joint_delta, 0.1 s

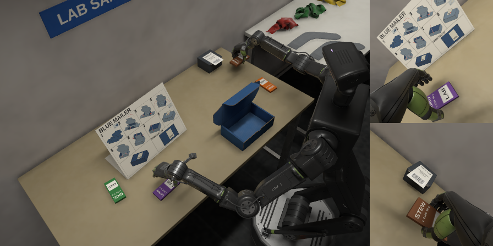R joints 49 46 -20 57 41 -66 8, 613 -530 935, 0 0 -100, 95 -32 0, 53, tips 16 13 124, 20 81 125, 4 81 125, -13 81 121, -27 83 109. L joints 45 44 -21 70 60 -71 -19, 599 404 936, -1 0 -100, -95 32 1, 81, tips 15 1 124, 21 -95 125, 4 -95 126, -13 -95 122, -27 -95 107. Torso joints 457. Base. Camera 114 998 2186, 34 -56 -76, -89 -46 -7

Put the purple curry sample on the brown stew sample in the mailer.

R500500500500500500500485t500520497i501489499m500493498r500497500l500500500 L497497500492499508493500t500500500i500500500m500500500r500500500l500499500 B500500500
